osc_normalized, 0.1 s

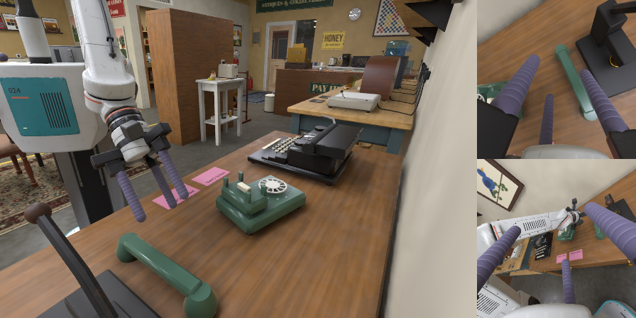R 453 119 449, 40 90 -20, 91 -41 -1, 116. L 651 450 155, 54 40 -74, 52 -85 -8, 76. Camera 1025 517 405, -90 16 -41, 17 99 1

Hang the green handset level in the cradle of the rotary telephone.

[0.000, 0.001, 0.000, 0.000, 0.000, 0.000, -1.00, 0.029, -0.043, -0.086, 0.058, 0.075, -0.059, -0.31]
